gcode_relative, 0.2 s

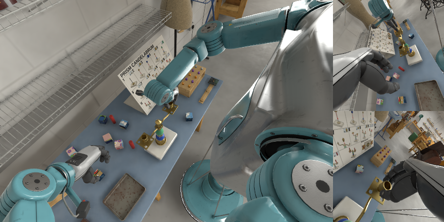R 385 -45 253, 0 0 -100, 0 -100 0, 20, tips 14 30 124, 24 66 125, 7 64 125. L 401 340 363, 0 0 -100, -33 94 0, 40, tips 15 -19 124, 24 -74 126, 6 -74 125. Base. Camera 145 347 875, 31 -46 -83, -85 -52 -3

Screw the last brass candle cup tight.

T1 G91 G1 X0.0 Y0.0 Z0.0 A0.0 B0.1 C11.4 S19.4
T1 M100 (thumb) -2.8 -10.0 2.0
T1 M100 (index) 0.1 5.1 0.2
T1 M100 (middle) 0.0 5.0 1.0
T2 G91 G1 X0.0 Y0.0 Z0.0 A0.0 B0.0 C0.0 S40.0
